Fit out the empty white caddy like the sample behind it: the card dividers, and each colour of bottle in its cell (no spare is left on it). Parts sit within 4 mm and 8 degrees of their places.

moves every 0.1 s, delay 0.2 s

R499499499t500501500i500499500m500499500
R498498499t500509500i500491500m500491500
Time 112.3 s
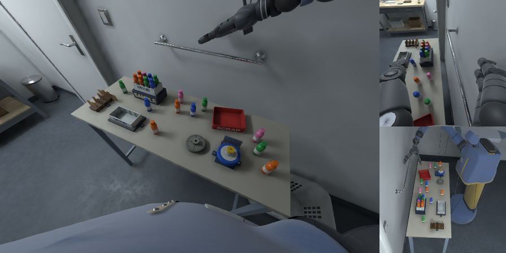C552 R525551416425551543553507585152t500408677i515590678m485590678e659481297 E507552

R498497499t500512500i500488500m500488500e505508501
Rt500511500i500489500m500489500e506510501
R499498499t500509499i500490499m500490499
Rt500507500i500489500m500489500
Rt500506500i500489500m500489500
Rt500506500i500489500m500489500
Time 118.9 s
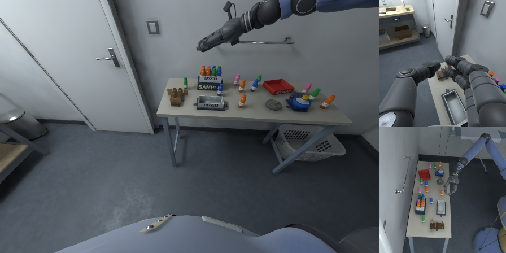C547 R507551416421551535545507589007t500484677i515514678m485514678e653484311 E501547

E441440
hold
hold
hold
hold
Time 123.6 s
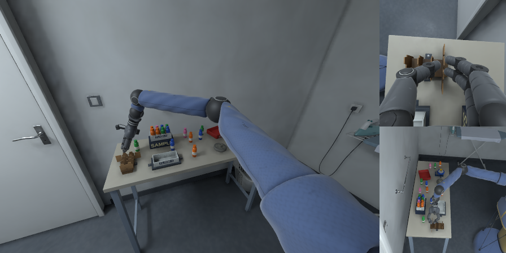C526 R396623422459591491470496595007t500484677i515514678m485514678e533547391 E481526

R499501500
R499505501
R499510502
R499513501
R499513500
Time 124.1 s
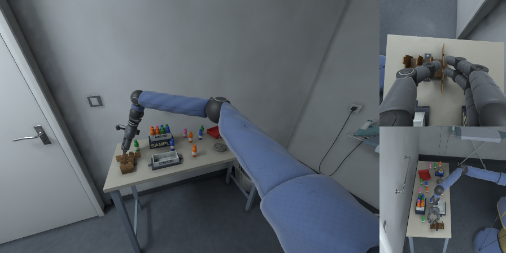C526 R395624423459591491470495595007t500484677i515514678m485514678e533547391 E481526

R499511500
R499510499
R499509498e500506501
R500508498e498505500
R500504499e498504500
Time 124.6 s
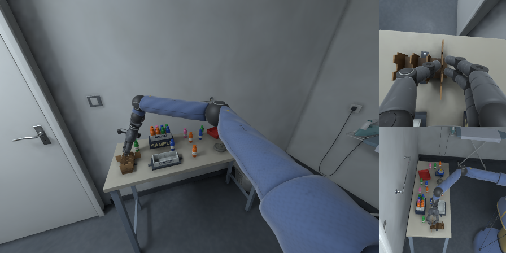C526 R395631424459591491470495595007t500484677i515514678m485514678e532552391 E481526

Re498504500
hold
Rt500505500i500497500m500497500
Ri500496500m500496500
Rt500506500i500496500m500496500
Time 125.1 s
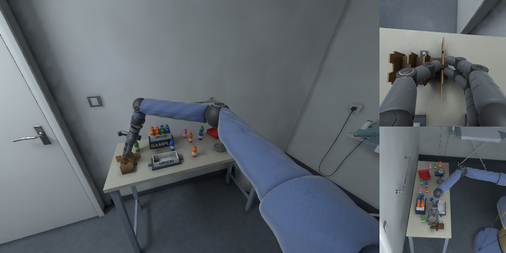C526 R395635424458591491470495595007t500484677i515514678m485514678e533553391 E481526

Rt500505500i500495500m500496500
Rt500503499i500499500m500499500
Rt500506497i500496498m500496498
Rt500510494i500493496m500493496
Rt500511494i500492496m500492496
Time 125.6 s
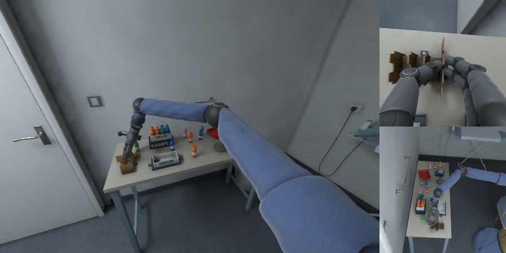C526 R395634424458591491470495595000t500489678i515511679m485511679e533553391 E481526

Rt500511495i500492497m500492497
hold
Ri500492497
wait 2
R500491499
R500482499
R502474498
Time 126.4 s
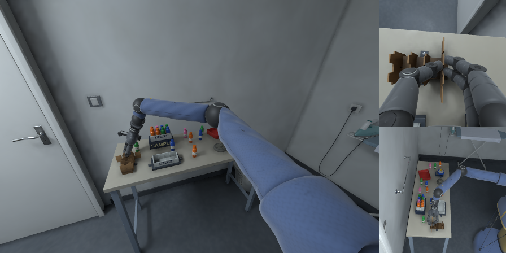C526 R395635424458591491470495595000t500490676i515511678m485510678e533553391 E481526

R507470497500500500500e507485500
R522466497e521483501
R539465497e537485502
R551475495e549493502
R556484495499499501500e555498501
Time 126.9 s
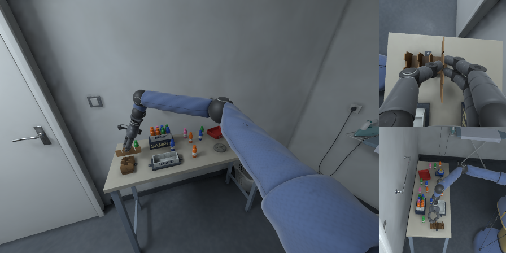C526 R400621423458590492470495595000t500490676i515511678m485510678e538546391 E481526

R559493495e557503499
R559498495e556506497
R559502495e557507494
R559505495499500500500e555508491
R556512495e552512490
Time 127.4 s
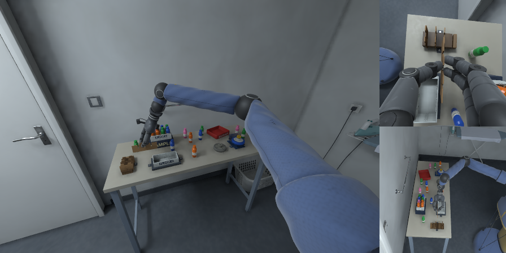C526 R430614421457590491470495595000t500490676i515511678m485510678e569544391 E481526

R548517495
R531519497
R514519498
R503511498
hold
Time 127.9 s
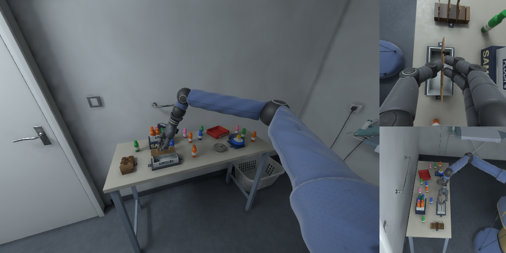C526 R456620420456589491470495595000t500490676i515511678m485510678e594550386 E481526

hold
hold
hold
R500501499501501500500
R500503500502501499500
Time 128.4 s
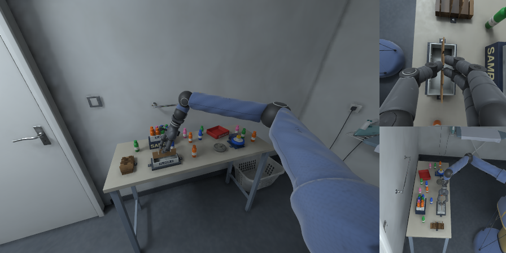C526 R458623419457590491470495595000t500490676i515511678m485510678e595551386 E481526

R500503499
R499503499
R499504499
R499504499
R499504499
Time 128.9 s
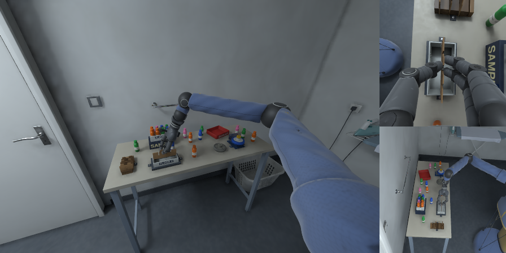C526 R458625419458590492470494595000t500490676i515511678m485510678e595552386 E481526

R499505498
R499499499
R499498499
hold
hold
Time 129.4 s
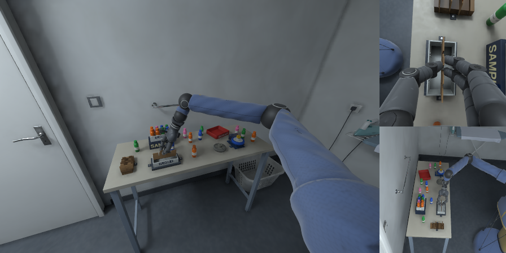C526 R458626420457590492471494595000t500490676i515510677m485511678e595553386 E481526

hold
R499499498
hold
R499496498
R499493498501501500500
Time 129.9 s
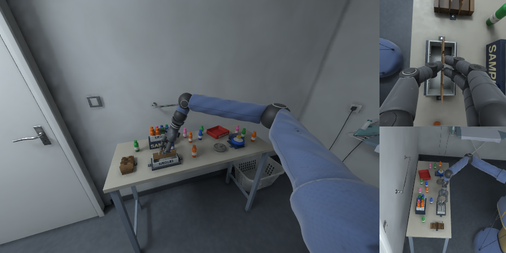C526 R458626420457590492471494595000t500490676i515510677m485511678e595553386 E481526

R499492498
R500492498t500509496m500491496
hold
R499497499
hold
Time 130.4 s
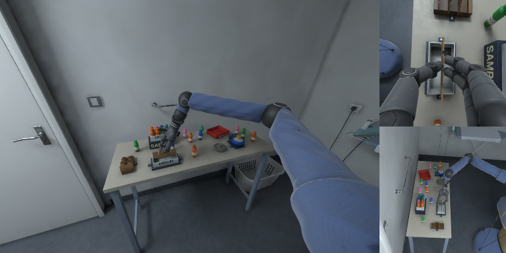C526 R458624419457590494471493596000t500490676i515510678m485510678e595552386 E481526

hold
hold
R499501499501500500500
R498503499501499499500
R498504498
R499504499
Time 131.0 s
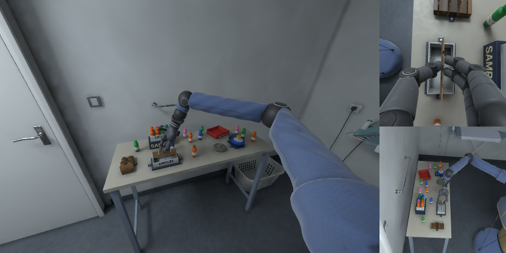C526 R458624420457590494471493596000t500490676i515510678m485510677e595552386 E481526

R500504499
R500503499
R499503499
R499504499
R499504498
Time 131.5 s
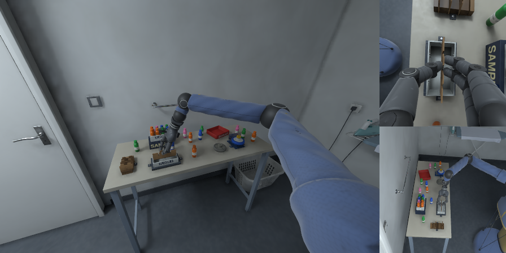C526 R458627420458591494470493595000t500490676i515510678m485510677e594553386 E481526

R500504499
R500503499
R499504499
R499504499
R499504499
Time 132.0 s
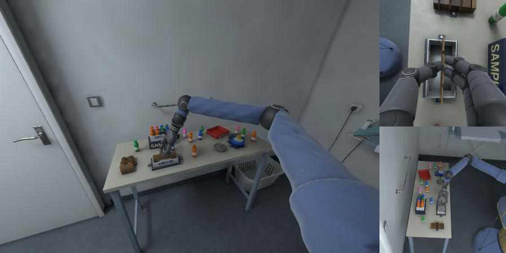C526 R458630420458591494471493595000t500490676i515510678m485510677e595555386 E481526

R500504498
R500504498
R499504499
R499504499
R499504499
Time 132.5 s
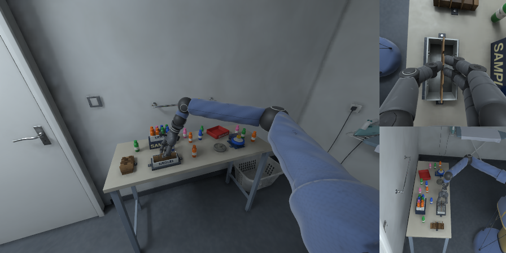C526 R458633420458591494470493595000t500490676i515510678m485510677e595556386 E481526

R500503499e501501500
hold
hold
hold
R499499499t500505498i500495498m500495498
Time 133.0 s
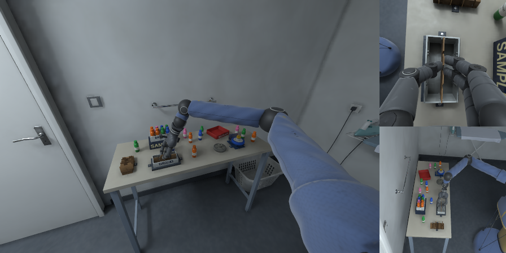C526 R458636420458591494470493595000t500490676i515510678m485510677e595557386 E481526

Rt500501500i500499500m500499500
Rt500499500i500501500m500501500
Rt500497500i500503500m500503500
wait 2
Rt500498500
hold
R500495498
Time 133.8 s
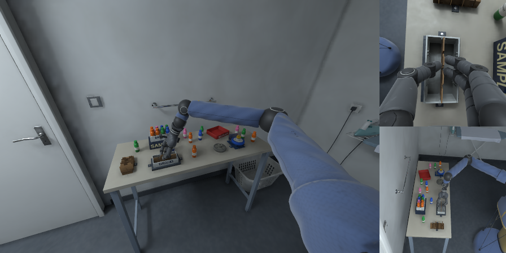C526 R457636420458591494470493595005t500486677i515513678m485513678e595558386 E481526

R500487498t500499500m500501500
R499480499
R498476498
R494477496502495501500t500502499i500499500m500499500
R486480494506486502500t500505498i500497499m500497499e491488502
R478485491509477502500t500501500i500499500m500500501e484486504
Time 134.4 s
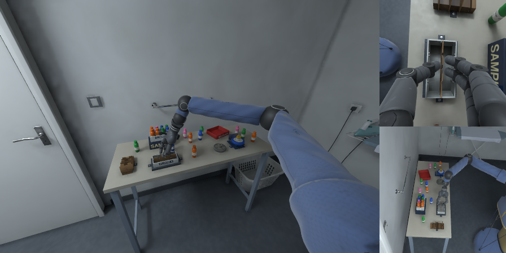C526 R457629419458591494471493595007t500484677i515513678m485514678e594554386 E481526

R472490489511472503500t500503499i500498499m500498499
R470494488513470504500t500505498i500496498m500496498
R470497488513469504500t500499501i500501501m500499500
R470498488512469504500m500501501
R469498488512469504500e475490504
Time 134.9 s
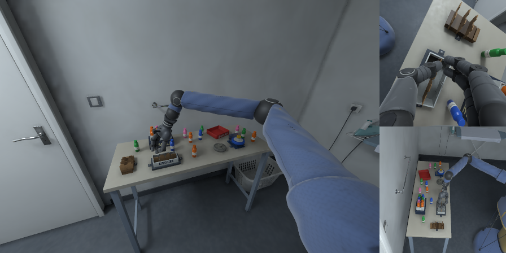C526 R446621415456590491435475572000t500489675i515511677m485512677e586548388 E481526

R470498488513469504500
R470498487513469504500
R470498488513469504500
R469498489513469504500
R469499488513469504500e468487501
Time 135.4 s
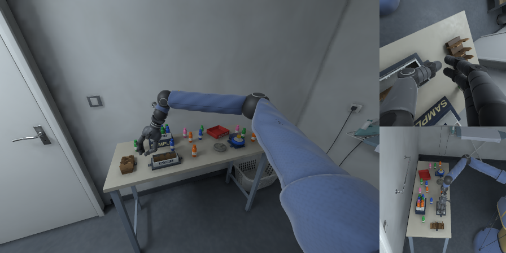C526 R429621409457589486410459516004t500486677i515513678m485512678e571542391 E481526

R470499488512470504500e468486500
R470498487512470504500e467487499
R470499488513469504500e466488498
R470500488513469504500e466488497
R471501489512471504500e466486495
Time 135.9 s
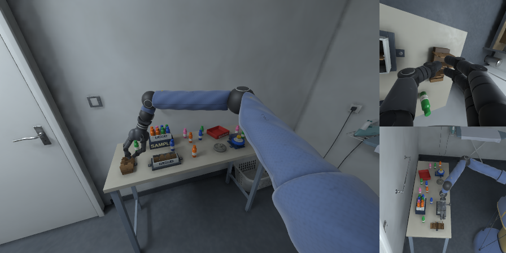C526 R413621403460590482423456454004t500486677i515513678m485512678e553535391 E481526

R476504489510476503500e472492496
R483505493507483502500e480496497
R491505496504490502500
R496502497502496501500
hold
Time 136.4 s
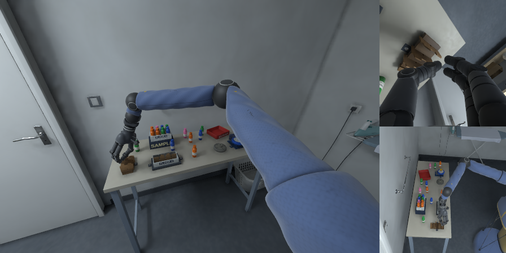C526 R400623398464591480458465416004t500486677i515513678m485512678e538528389 E481526

hold
hold
R499505499
R499511500
R499513500500501500500
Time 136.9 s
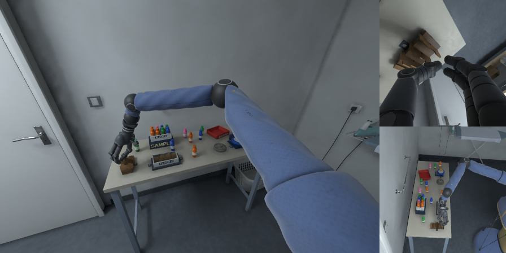C526 R399624398464591480461466414004t500486677i515513678m485512678e536528388 E481526

R500511499
R500509499
R500507499
R499504498
hold
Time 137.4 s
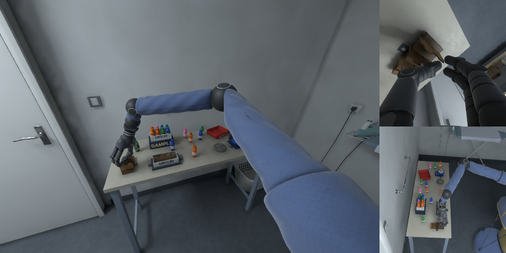C526 R399630398463591481461466415004t500486677i515513678m485512678e536532389 E481526

hold
R500499499t500504500i500495500m500496500
Rt500505500
Rt500505500i500494500m500495500
Rt500502499i500498499m500499500
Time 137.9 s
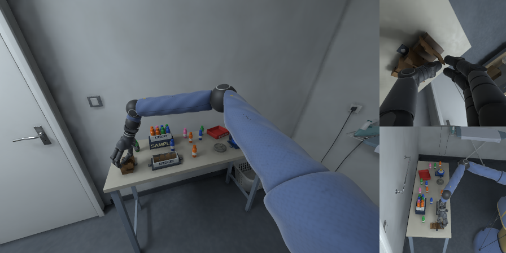C526 R399632398463591481461466415001t500488677i515511678m485511678e536533389 E481526

Rt500505498i500496498m500497499
Rt500508495i500493496m500495497
Rt500510495i500492496m500493497
R499497499
R499490499t500508497i500492497
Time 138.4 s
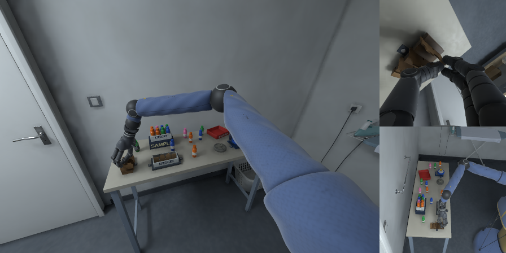C526 R399632398463591481461466415000t500493675i515508678m485506677e536533389 E481526

R500482499
R503472499500502499500
R507464501500505499500
R519458507500512500500e526481498
R533458513500521500500e543482498
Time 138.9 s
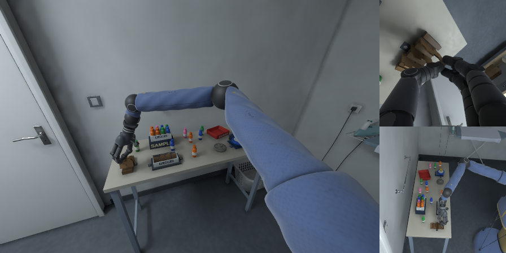C526 R400623398463591482458466416000t500493675i515508678m485505677e537529389 E481526

R543464517500527500500i500491496
R548474518500530500500
R549481520500533500500
R550486521500534500500e547498495
R551490521499534500500e542496493
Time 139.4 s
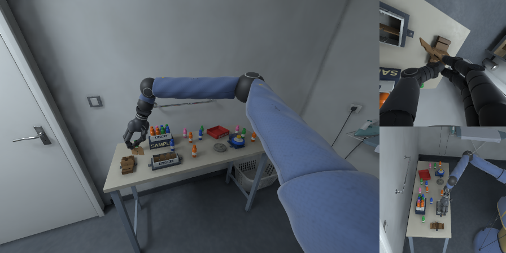C526 R420604408458591501425466443000t500493676i515508678m485505677e560522388 E481526

R552492521499535500500e535497493
R551494521500535499500e530497493
R550497521500534499500e525496493
R549503521500534499500e520497494
R546510520500532499500e514489493
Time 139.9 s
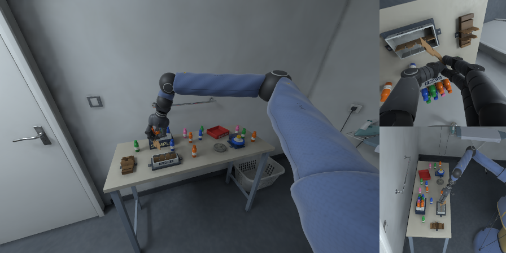C526 R449600421466591526406465501000t500493676i515508678m485505677e583520384 E481526

R532527513500522499500e506496497
R516540506501512499500e502511503
R506537502
R501523500500501499500
R499510498
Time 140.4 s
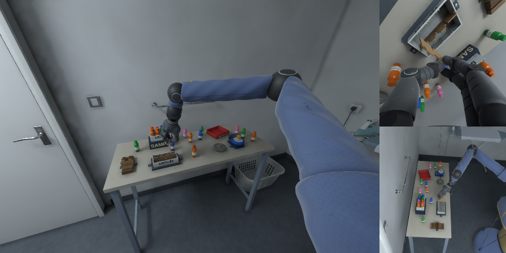C526 R467614429480591537415465539000t500493676i515508678m485505677e590519382 E481526

hold
hold
hold
hold
R500501499499501501500
R501502500498501502500
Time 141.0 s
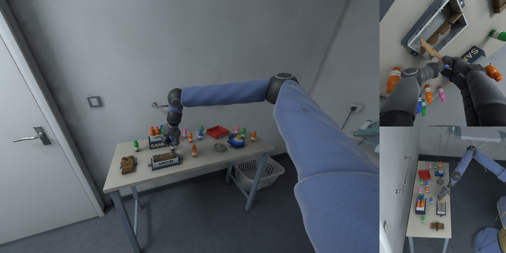C526 R467618429480591537415466539000t500493676i515508678m485505677e589522383 E481526

R501503500498501502500
R501503499
R500503499500500501500
R499503499
R499503499
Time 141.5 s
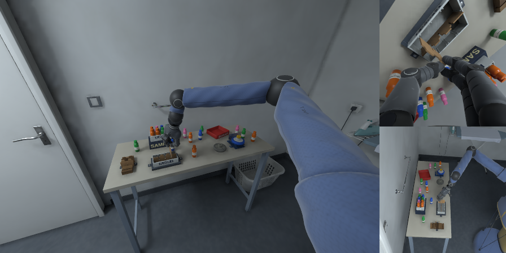C526 R468620430479591535416465541000t500493676i515508678m485505677e591524383 E481526

R499504498
R499504498
R499504499
R500503499
R500503499
